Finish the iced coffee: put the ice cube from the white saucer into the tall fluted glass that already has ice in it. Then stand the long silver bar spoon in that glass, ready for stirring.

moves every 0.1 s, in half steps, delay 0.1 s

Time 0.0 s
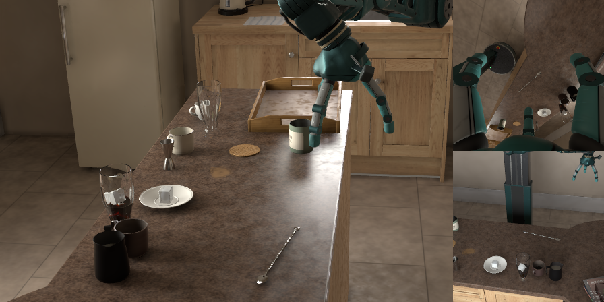C522 R544618570500600500402500520148t500416653i573542653m427542653e564566627

hold
R489504504501506502500t500506500i495497500m505497500
R473512508501514502500t500512500i490494500m510494500
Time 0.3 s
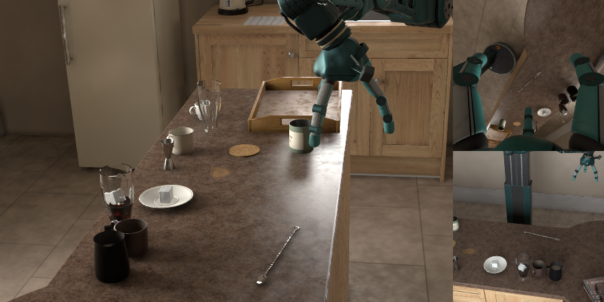C522 R543618570500600500402500520148t500416653i573542653m427542653e564566627

R448524516503524503500t500511500i490494500m510494500
R424534525505536507500t500509500i491495500m509495500
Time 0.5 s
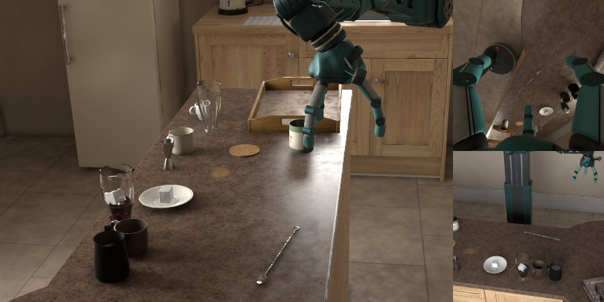C522 R540620571499600501404499526134t500425653i565538653m435538653e563566628

R407540536505546509500t500506500i491495500m509495500
R397544543505550509500t500505500i491495500m509495500
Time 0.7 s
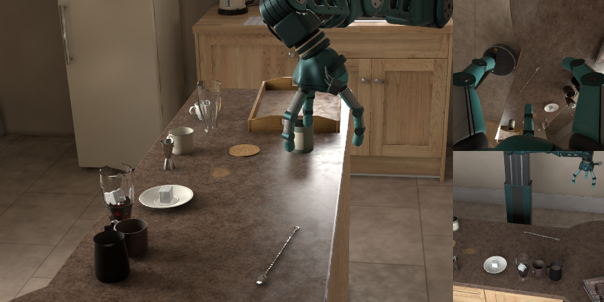C522 R531624574497600503409495540123t500430653i560535653m440535653e560569630

R393546551505554509500t500505500i491495500m509495500
R393544557503554509500t500507500i491495500m509495500
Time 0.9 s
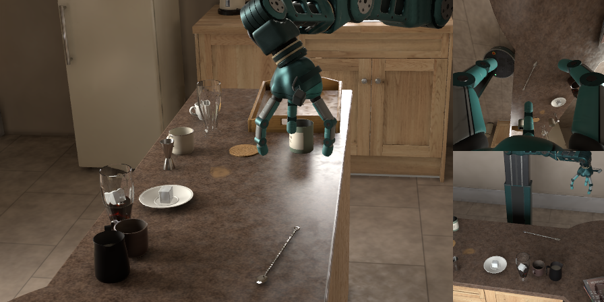C522 R520629579495600506418492557112t500433653i555532653m445532653e555572633

R409536554503548508500t500508500i491495500m509495500e458554532
R433528545502538506500t500508500i490494500m510494500e466580523
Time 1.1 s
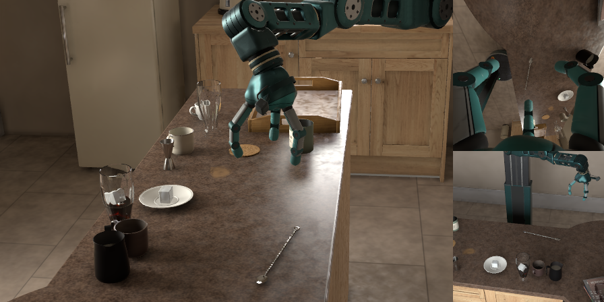C522 R508633586493599509432489572101t500437653i550529653m450529653e550576636

R450522537502530506500t500508500i496498500m504498500e475560520
R453518534502526506500t500508500i496498500m504498500e480520522
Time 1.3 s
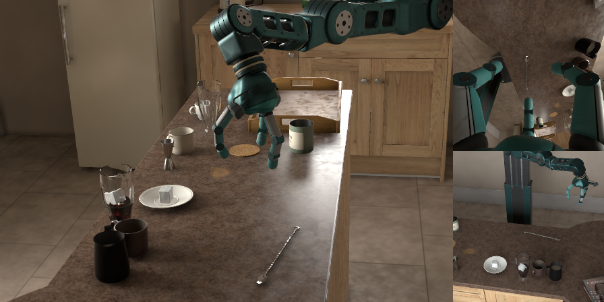C522 R502636590493599511442487580089t500442653i544525653m456525653e547585639

R440524547502534506500t500508500i497498500m503498500
R424534567500546506500t500503500
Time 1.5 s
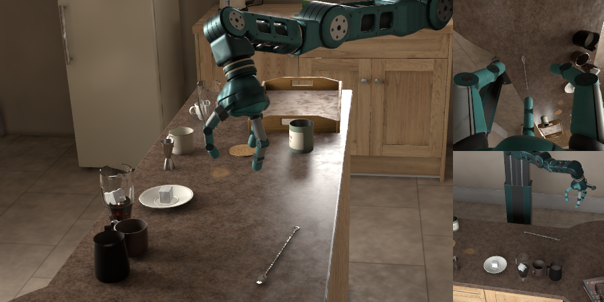C522 R497638594493599512450486586084t500447653i543525653m457525653e545587641

R415540583500554506500t500506499i490494498m510494498
R413540590498556507500t500502500i499499500m501499500
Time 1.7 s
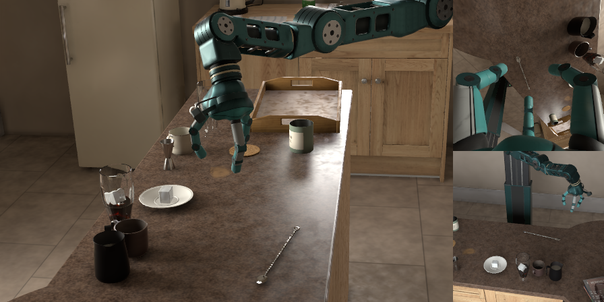C522 R488642602493599514468485593079t500450653i541524653m459523653e541590646

R417538594498556507500t500506499i495497499m505497499
R424540595496556508500t500501500i504502500m496502500
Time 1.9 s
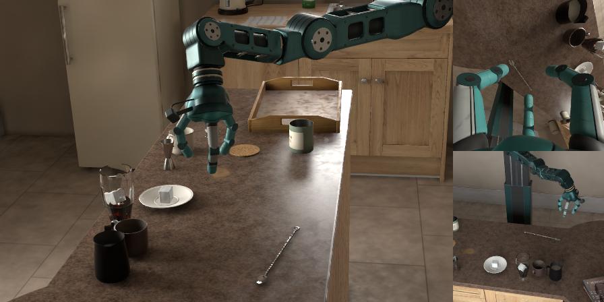C522 R479646612494599514489485598072t500453652i537521652m463521652e538595651

R429536600496556508500i503502500m497502500
R435536604494556508500
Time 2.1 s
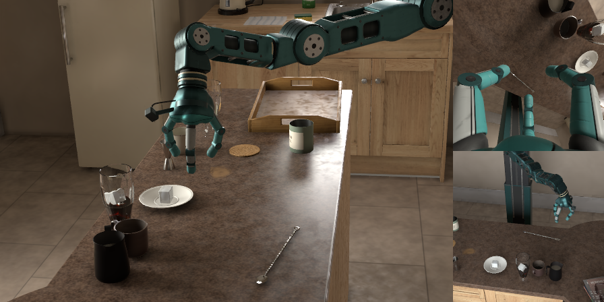C522 R471650622495599514510486599071t500454652i537522652m463522652e535600657

R438534605493554511500
R442538610493554509500
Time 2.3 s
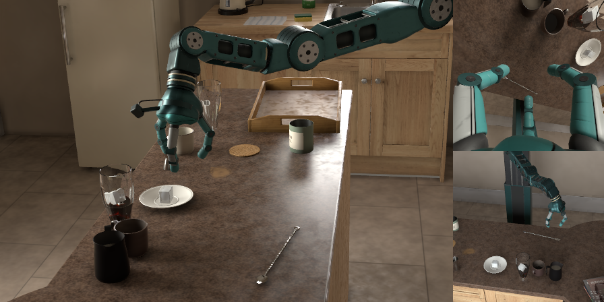C522 R464654633495599513530489595075t500454652i540523652m460523652e533605663

R447536613493554509500
R452536615491554512500
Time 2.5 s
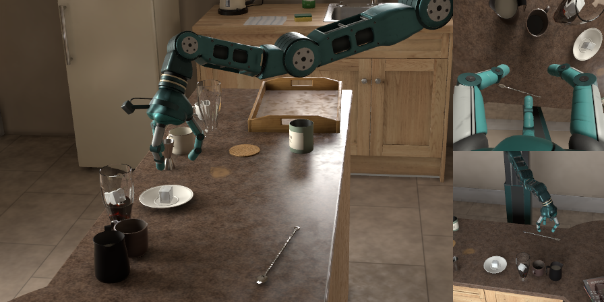C522 R458658645494599511549493587076t500454652i540523652m460523652e532610670

R458536615490554512500
R463536617490554512500
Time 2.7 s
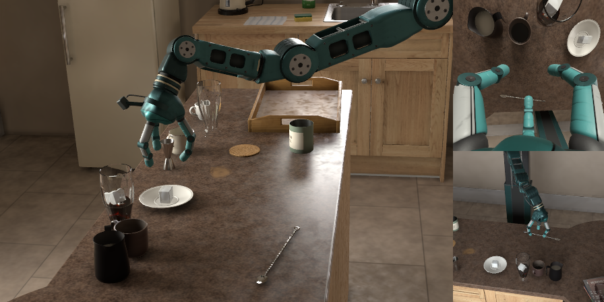C522 R453662657492599509566498575076t500454652i540523652m460523652e532615676

R467534620490552514500
R472536623488550515500
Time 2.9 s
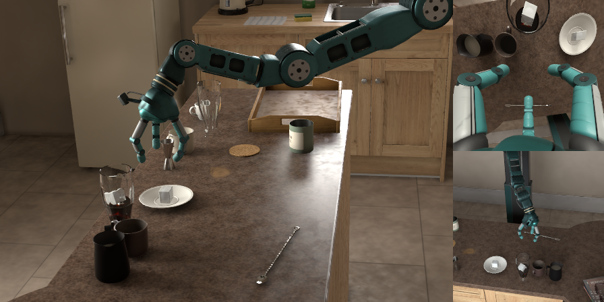C522 R449666670490599507579504561076t500454652i540523652m460523652e533620683

R478536623488548515500
R484538622489548517500
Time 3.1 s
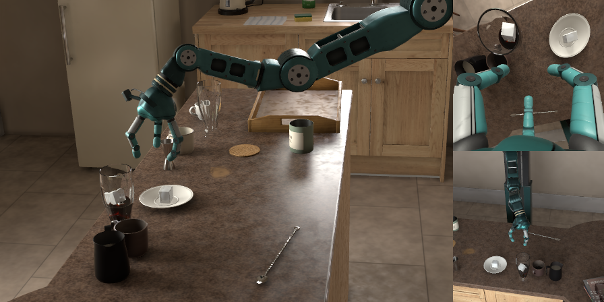C522 R445670683485599504589511544076t500454652i540523652m460523652e534625689

R488540621488546519500
R492544620488544519500
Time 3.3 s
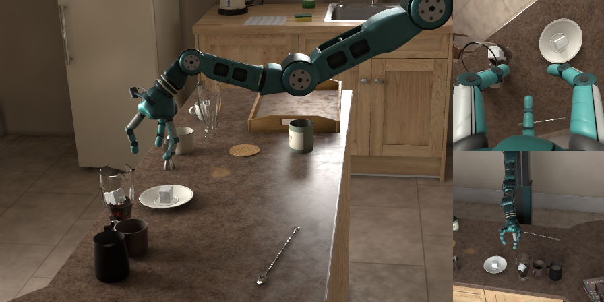C522 R444674696480598503594518528076t500454652i540523652m460523652e536630695

R497550610490540519500
R503556597491534516500
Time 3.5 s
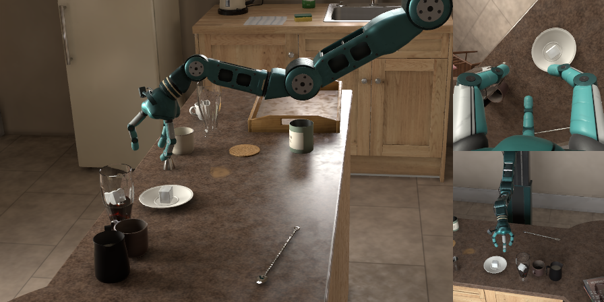C522 R442678709474596502596526511076t500454652i540523652m460523652e539634701

R505552573494524513500
R504540545497516510500
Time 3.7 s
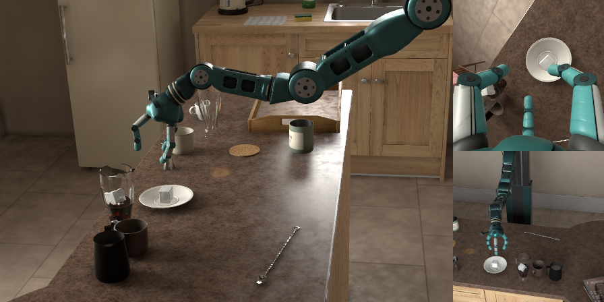C522 R443684718469595502595531499076t500454652i540523652m460523652e542638705

R501524521499508504500
R500512506
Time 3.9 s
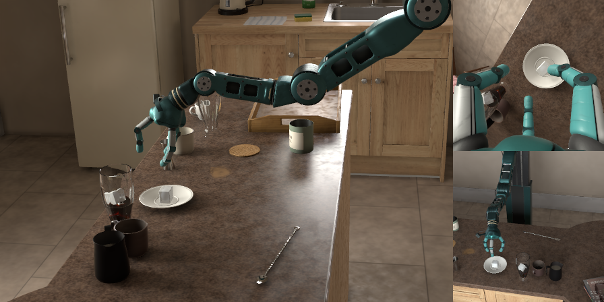C522 R443688722466594502594534494076t500454652i540523652m460523652e544640707

R500502500
hold
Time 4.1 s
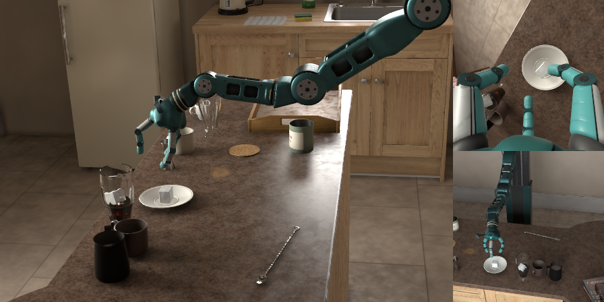C522 R443689723466594502594534494076t500454652i540523652m460523652e544640708

hold
R500504500
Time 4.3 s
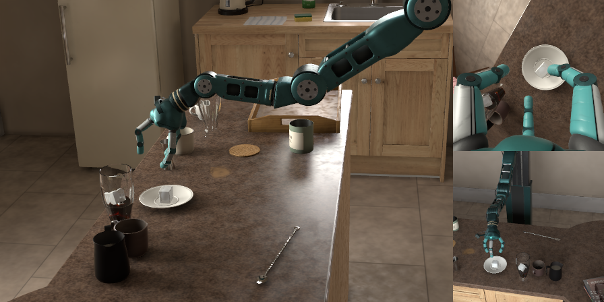C522 R443689723466594503594534494076t500454652i540523652m460523652e544640708

R500518500e500520500
R500536500e500540500
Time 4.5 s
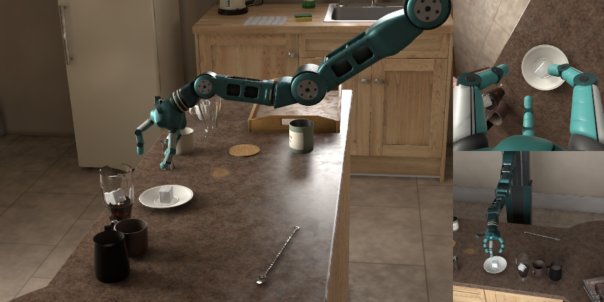C522 R443690723466594503594534494076t500454652i540523652m460523652e544640708

R500550500e502550499
R498552501e500546500
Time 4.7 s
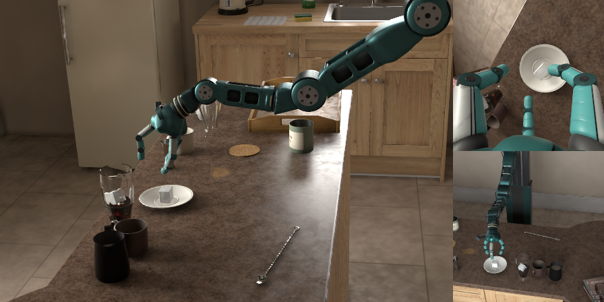C522 R443695723466594503594534494076t500454652i540523652m460523652e544644708

R500548500e500544500
R500536500e502544499
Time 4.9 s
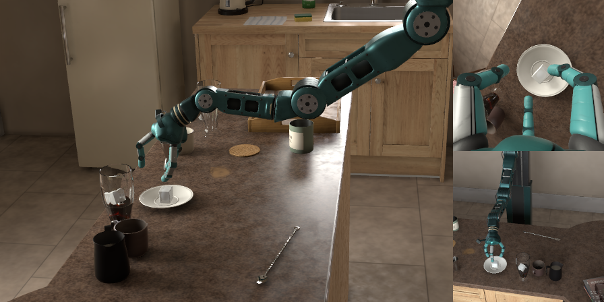C522 R443700723466594503594534494076t500454652i540523652m460523652e544649708

R500520500e502530499
hold
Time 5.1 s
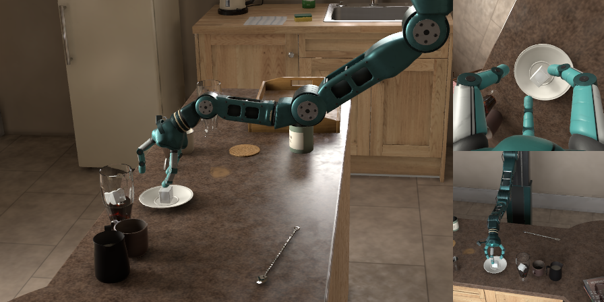C522 R443704723466594503594534494076t500454652i540523652m460523652e544654708

hold
hold
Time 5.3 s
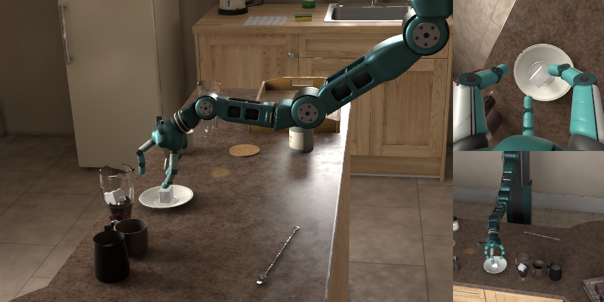C522 R443704723466594503594534494076t500454652i540523652m460523652e544655708

hold
R500504500
R502514499
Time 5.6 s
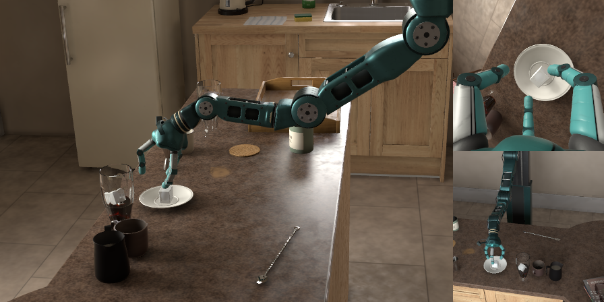C522 R443704723466594503594534494076t500454652i540523652m460523652e544655708

R503524501
R503534501500502500500
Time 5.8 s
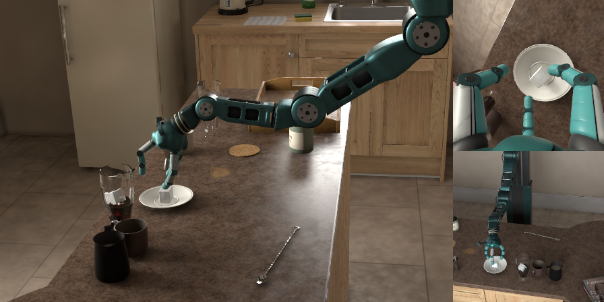C522 R443705723466594503594534494076t500454652i540523652m460523652e544655708

R501534502
R502530499
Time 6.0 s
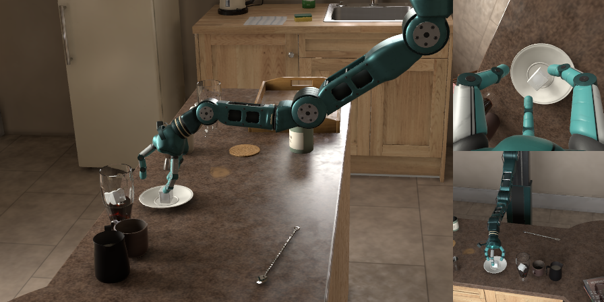C522 R443708723466594503594534493076t500454652i540523652m460523652e544655708

R503526501
R503516501
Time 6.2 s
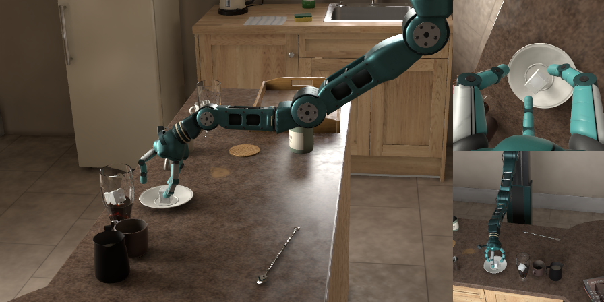C522 R443712723466594503594534493076t500454652i540523652m460523652e544655708

hold
R500500500
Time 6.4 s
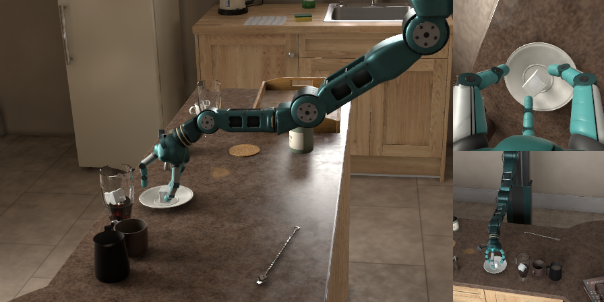C522 R444714723466594503594534493076t500454652i540523652m460523652e544655708

hold
Ri490494500m510494500
Ri493496502m507496502
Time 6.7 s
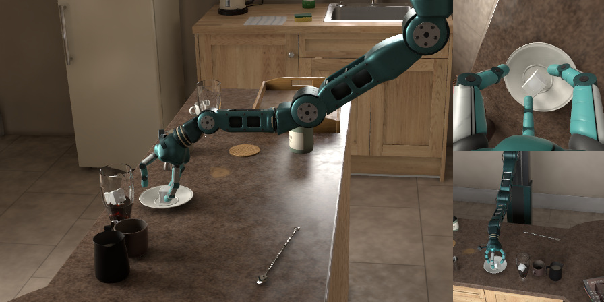C522 R444714723466594503594534493076t500454652i540523652m460523652e544655708

Ri493496502m507496502
Ri492496501m508496501
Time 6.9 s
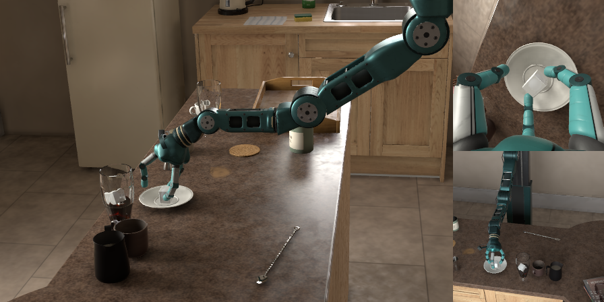C522 R444714723466594503594534493066t500454652i534519653m466519653e544655708

Ri491495500m509495500
Ri490494499m510494499
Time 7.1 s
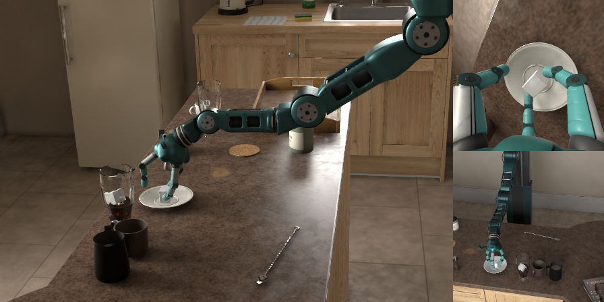C522 R444714723466594503594534493060t500454652i530517654m470517654e544655708

Ri490494499m510494499
Ri490494498m510494498
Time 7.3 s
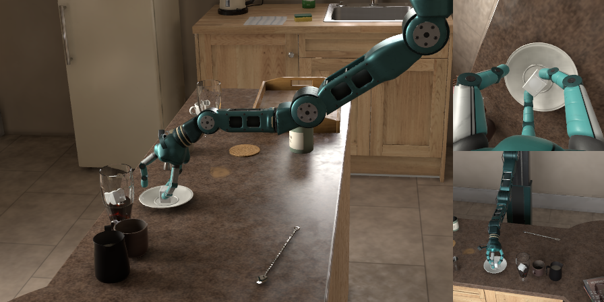C522 R444714723466594503594534493053t500454652i525515654m475515654e544655708

Ri489494498m511494498
Ri489494497m511494497
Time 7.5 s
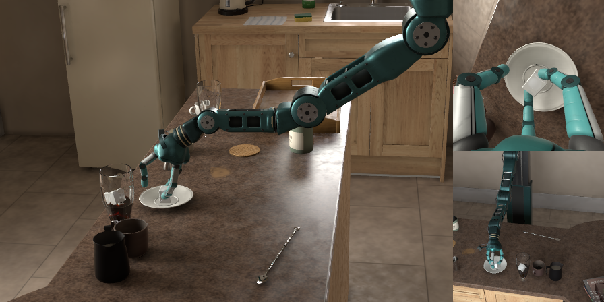C522 R444714723466594503594534493052t500454652i524514655m476514655e544655708

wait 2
R500484500
R499464498501500502500
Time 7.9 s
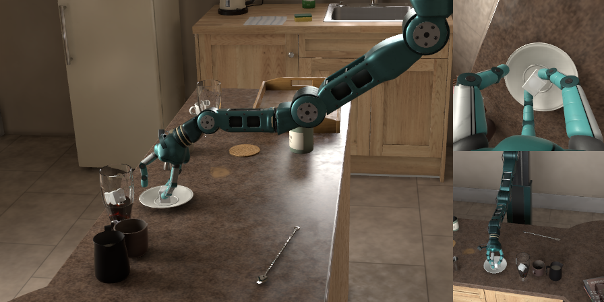C522 R444714723466594503594534493052t500454652i524514655m476514655e544655708

R495440491502496506500
R491424482503492508500
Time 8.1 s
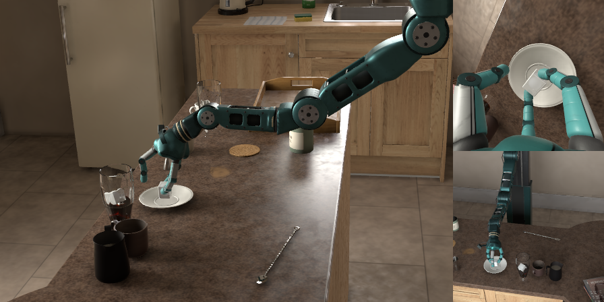C522 R443709723465594503593535493052t500454652i524514655m476514655e544656707

R485412471506490511500
R480408461506488511500
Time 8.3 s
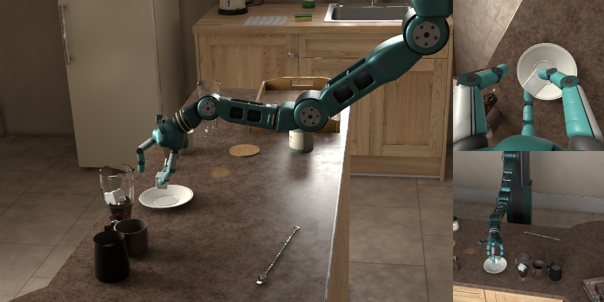C522 R442700720462592503592538497052t500454652i524514655m476514655e545657707

R474410452505488513500
R471412449505488513500
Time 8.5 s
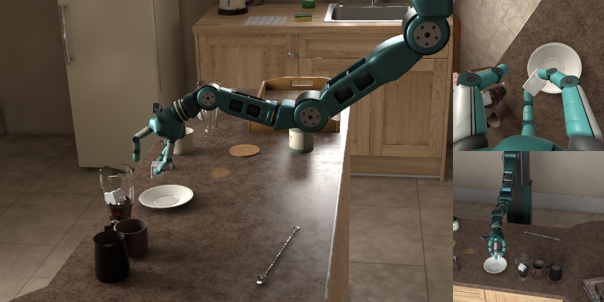C522 R439690716457590504590543502052t500454652i524514655m476514655e545657705

R469418443505488513500
R468418439505488513500
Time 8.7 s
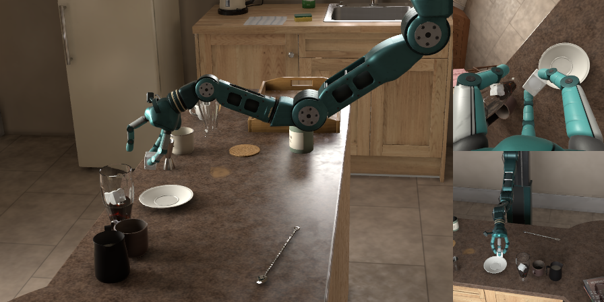C522 R436681710453588503588547507052t500454652i524514655m476514655e543655703

R466426434504488511500
R462430431505488513500
